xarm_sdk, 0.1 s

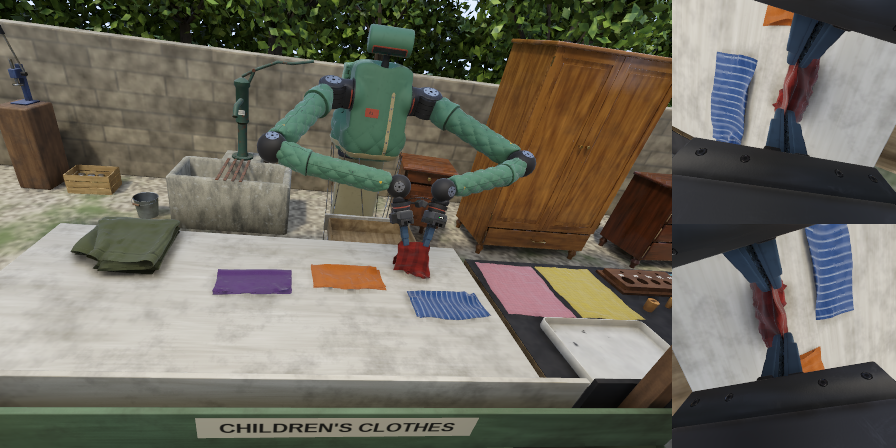R 793 28 922, 38 23 -90, 92 0 39, 3. L 793 108 922, 38 -22 -90, -92 0 -39, 3. Base. Camera 1838 -406 1565, -86 14 -48, 9 99 12
right.set_servo_cartesian([793.0, 28.4, 921.8, 156.3, -12.1, 95.1])
right.set_gripper_position(23)
left.set_servo_cartesian([793.4, 107.8, 922.1, -156.4, -11.6, -95.1])
left.set_gripper_position(24)
base.move(0.0, 0.0, 0.0)

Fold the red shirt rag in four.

right.set_servo_cartesian([765.4, 27.9, 896.7, 148.8, -11.0, 96.6])
right.set_gripper_position(40)
left.set_servo_cartesian([765.8, 107.4, 896.9, -148.8, -11.2, -96.6])
left.set_gripper_position(0)
base.move(-0.1, 0.0, 0.0)
